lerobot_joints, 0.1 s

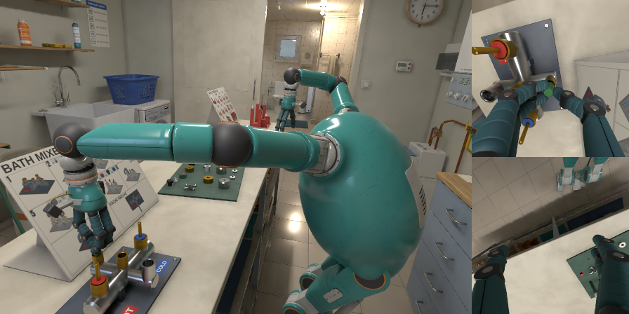R joints 138 93 -81 130 123 -96 -20, 345 -238 201, 0 -1 -100, 4 100 -1, 126, tips 0 -75 146, 12 74 147, -12 74 147. L joints 110 109 -99 57 -70 92 -24, 370 708 102, -6 -3 -100, 99 9 -6, 5, tips 0 12 145, 12 -11 146, -12 -11 146. Torso joints 402. Base. Camera -169 1000 501, 51 -80 -33, -84 -55 5
{"right_j1.pos": 137.6, "right_j2.pos": 93.0, "right_j3.pos": -81.0, "right_j4.pos": 130.3, "right_j5.pos": 122.7, "right_j6.pos": -96.2, "right_j7.pos": -19.8, "right_grip.pos": 100, "right_thumb_x.pos": 0.0, "right_thumb_y.pos": -74.9, "right_thumb_z.pos": 145.6, "right_index_x.pos": 11.5, "right_index_y.pos": 73.6, "right_index_z.pos": 146.7, "right_middle_x.pos": -11.5, "right_middle_y.pos": 73.6, "right_middle_z.pos": 146.7, "left_j1.pos": 110.3, "left_j2.pos": 108.9, "left_j3.pos": -98.8, "left_j4.pos": 57.0, "left_j5.pos": -70.0, "left_j6.pos": 91.7, "left_j7.pos": -24.4, "left_grip.pos": 4, "left_thumb_x.pos": 0.0, "left_thumb_y.pos": 11.7, "left_thumb_z.pos": 145.0, "left_index_x.pos": 11.5, "left_index_y.pos": -10.5, "left_index_z.pos": 146.2, "left_middle_x.pos": -11.5, "left_middle_y.pos": -10.5, "left_middle_z.pos": 146.3, "t1.pos": 401.8, "forward.pos": 0.0, "left.pos": 0.0, "turn_left.pos": 0.0}

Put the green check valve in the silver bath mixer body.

{"right_j1.pos": 137.6, "right_j2.pos": 93.0, "right_j3.pos": -81.0, "right_j4.pos": 130.2, "right_j5.pos": 122.7, "right_j6.pos": -96.2, "right_j7.pos": -19.8, "right_grip.pos": 100, "right_thumb_x.pos": 0.0, "right_thumb_y.pos": -74.9, "right_thumb_z.pos": 145.6, "right_index_x.pos": 11.5, "right_index_y.pos": 73.6, "right_index_z.pos": 146.8, "right_middle_x.pos": -11.5, "right_middle_y.pos": 73.6, "right_middle_z.pos": 146.8, "left_j1.pos": 109.2, "left_j2.pos": 108.8, "left_j3.pos": -99.4, "left_j4.pos": 57.7, "left_j5.pos": -69.1, "left_j6.pos": 90.1, "left_j7.pos": -24.3, "left_grip.pos": 0, "left_thumb_x.pos": 0.0, "left_thumb_y.pos": 3.3, "left_thumb_z.pos": 141.5, "left_index_x.pos": 11.5, "left_index_y.pos": -3.2, "left_index_z.pos": 143.3, "left_middle_x.pos": -11.5, "left_middle_y.pos": -3.9, "left_middle_z.pos": 143.9, "t1.pos": 401.8, "forward.pos": -0.2, "left.pos": -0.3, "turn_left.pos": 0.0}
